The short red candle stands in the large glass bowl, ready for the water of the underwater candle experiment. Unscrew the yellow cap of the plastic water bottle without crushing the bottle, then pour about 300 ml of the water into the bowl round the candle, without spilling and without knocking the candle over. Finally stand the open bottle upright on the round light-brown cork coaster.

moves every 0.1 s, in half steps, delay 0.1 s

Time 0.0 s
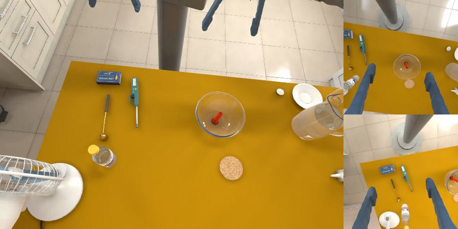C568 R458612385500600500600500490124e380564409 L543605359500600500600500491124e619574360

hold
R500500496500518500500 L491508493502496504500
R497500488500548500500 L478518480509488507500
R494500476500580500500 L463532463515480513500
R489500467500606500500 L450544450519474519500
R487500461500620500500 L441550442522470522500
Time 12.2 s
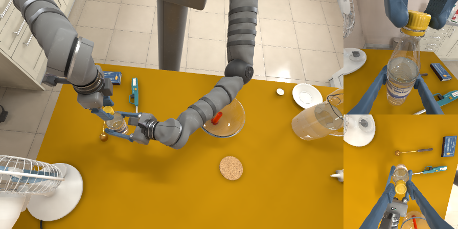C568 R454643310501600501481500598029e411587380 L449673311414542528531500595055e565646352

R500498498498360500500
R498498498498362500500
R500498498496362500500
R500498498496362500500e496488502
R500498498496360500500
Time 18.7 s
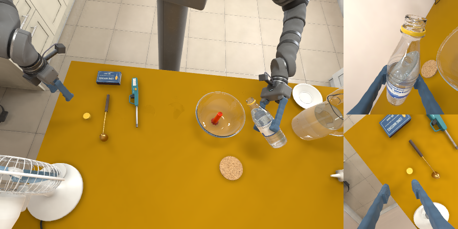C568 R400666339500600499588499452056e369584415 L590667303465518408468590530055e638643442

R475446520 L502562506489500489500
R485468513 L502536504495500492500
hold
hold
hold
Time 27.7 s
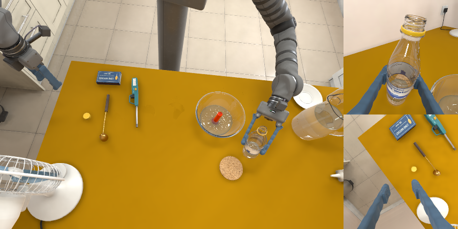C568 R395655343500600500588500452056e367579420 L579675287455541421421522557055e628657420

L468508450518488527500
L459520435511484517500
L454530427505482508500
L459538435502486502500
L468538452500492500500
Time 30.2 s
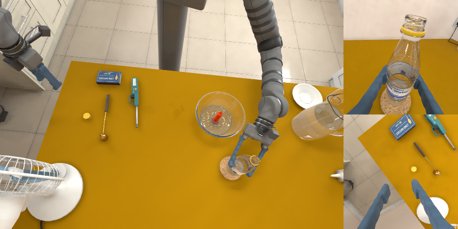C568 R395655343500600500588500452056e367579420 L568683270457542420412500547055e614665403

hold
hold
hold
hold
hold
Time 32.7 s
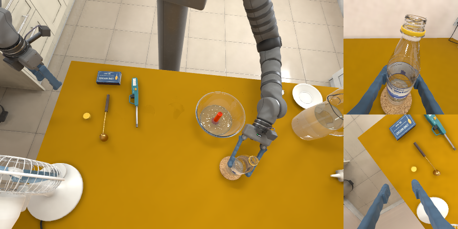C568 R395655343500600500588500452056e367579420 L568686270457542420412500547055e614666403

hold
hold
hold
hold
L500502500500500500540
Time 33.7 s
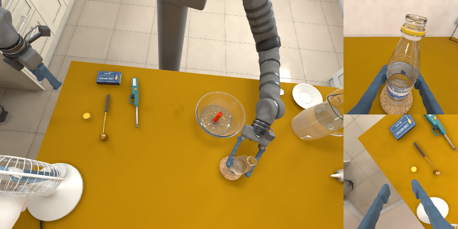C568 R395655343500600500588500452056e367579420 L568689270457542420412500547071e613666404

hold
hold
hold
hold
L504496506
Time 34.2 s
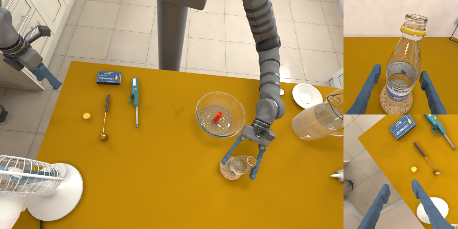C568 R395655343500600500588500452056e367579420 L568689270457542420412500547100e613666404

L512488521
L523476542
L533464564
L540452575
L542438579
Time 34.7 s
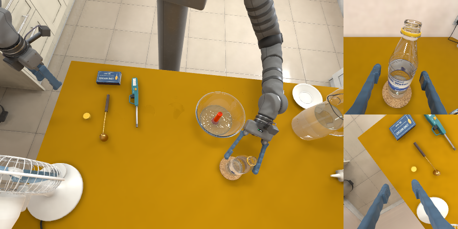C568 R395655343500600500588500452056e367579421 L571686276458542420412500547100e617665410

L540426575
L535420565
L528424554
L521434542
L516450531
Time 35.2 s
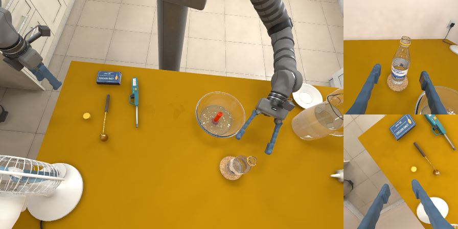C568 R395655343500600500588500452056e367579421 L579671291458542420412500547100e627658423

L509470517
hold
hold
hold
L500500500
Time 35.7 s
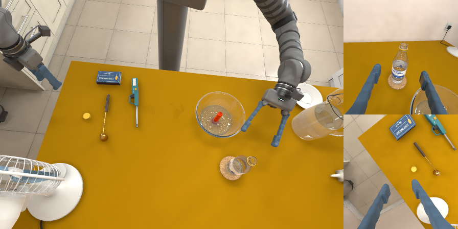C568 R395655343500600500588500452056e367579421 L581664295457542420412500547100e630655426

hold
hold
hold
hold
hold
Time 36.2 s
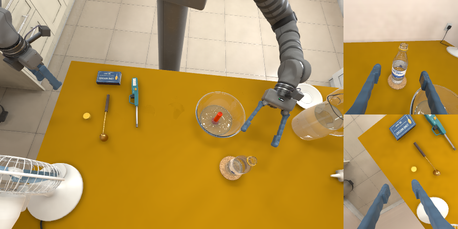C568 R395655343500600500588500452056e367579420 L581664295457542420412500547100e630655426

hold
hold
hold
hold
hold
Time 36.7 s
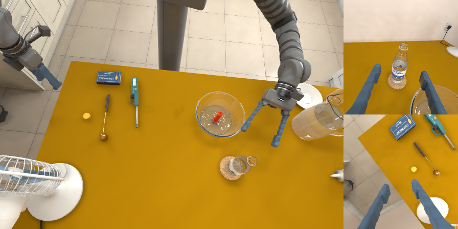C568 R395655343500600500588500452056e367579420 L581664295457542420412500547100e630655426

hold
hold
hold
hold
hold
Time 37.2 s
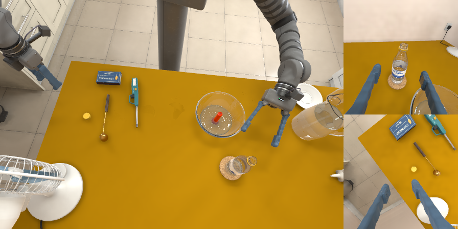C568 R395655343500600500588500452056e367579420 L581664295457542420412500547100e630655426

done
